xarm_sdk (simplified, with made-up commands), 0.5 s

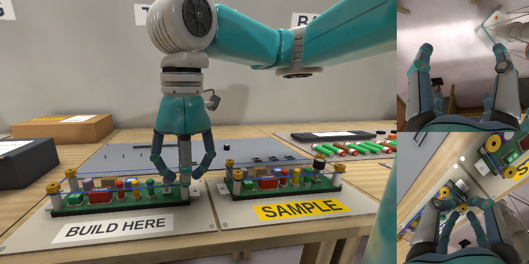R 327 -223 912, 1 0 -100, -80 60 -1, 24, tips 0 -19 123, 19 0 123, 0 19 123, -19 0 123. L 311 398 1147, 0 0 -100, 0 -100 0, 126, tips 0 73 123, 73 0 123, 0 -73 123, -73 0 123. Base. Head -46 17. Camera 142 -67 1057, 67 -69 -29, -72 -70 0
right.set_servo_cartesian([327.0, -223.3, 912.5, -179.5, 0.3, -126.8])
right.set_gripper_position(164)
right.move_thumb(0.0, -18.6, 122.9)
right.move_index(18.6, 0.0, 123.1)
right.move_middle(0.0, 19.1, 123.0)
right.move_ring(-19.2, 0.0, 123.3)
left.set_servo_cartesian([311.3, 398.4, 1147.3, -180.0, 0.1, -0.1])
left.set_gripper_position(850)
left.move_thumb(0.0, 72.7, 123.1)
left.move_index(72.8, 0.0, 123.1)
left.move_middle(0.0, -72.8, 123.1)
left.move_ring(-72.8, 0.0, 123.1)
base.move(0.0, 0.0, 0.0)
head.move(-45.8, 17.0)

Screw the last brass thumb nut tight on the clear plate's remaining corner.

right.set_servo_cartesian([327.2, -223.1, 910.7, -179.4, -0.5, -58.8])
right.set_gripper_position(136)
right.move_thumb(0.0, -14.6, 122.9)
right.move_index(14.6, 0.0, 123.1)
right.move_middle(0.0, 15.1, 123.0)
right.move_ring(-14.2, 0.0, 123.3)
